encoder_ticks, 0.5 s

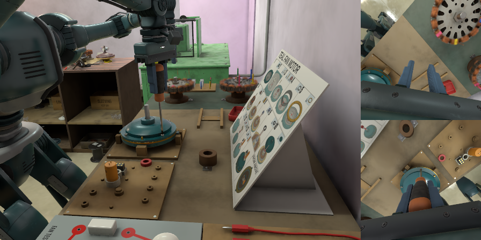R joints 125 9 -118 89 -53 73 95, 441 -3 188, 0 -1 -100, -49 -87 0, 29. L joints 98 71 -80 108 98 -105 -16, 407 349 197, 0 0 -100, 82 58 0, 30. Torso joints 335. Base. Camera 616 -747 386, -15 92 -36, 99 14 -5
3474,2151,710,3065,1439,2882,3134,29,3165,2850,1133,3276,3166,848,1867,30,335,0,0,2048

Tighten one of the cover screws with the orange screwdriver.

3558,2093,593,3064,1566,2807,3755,0,3165,2849,1133,3275,3166,847,1866,30,334,0,0,2048
